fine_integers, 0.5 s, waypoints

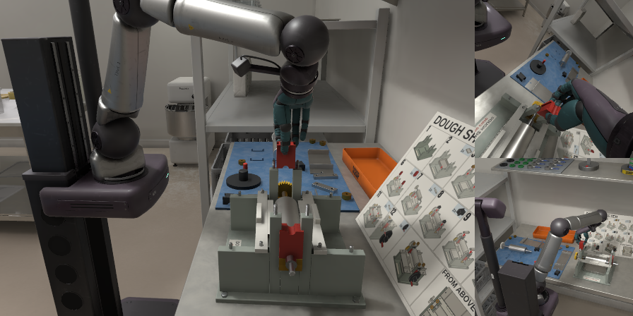R 481 -139 212, 0 0 -100, -9 100 0, 20, tips 15 29 124, 20 64 125, 4 64 125, -12 62 121, -27 61 109. Base. Camera 450 -843 439, -9 94 -34, 100 8 -2
48067,-13857,21210,-1395,31359,-68,2025,1490,2876,12407,2040,6446,12526,360,6355,12516,-1249,6170,12132,-2713,6144,10894,0,0,0

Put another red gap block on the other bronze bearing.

48071,-13838,20077,-1612,31264,-94,526,1477,4281,12010,2019,5586,12266,382,6006,12402,-1216,6022,12123,-2727,6224,10897,-11,-10,1
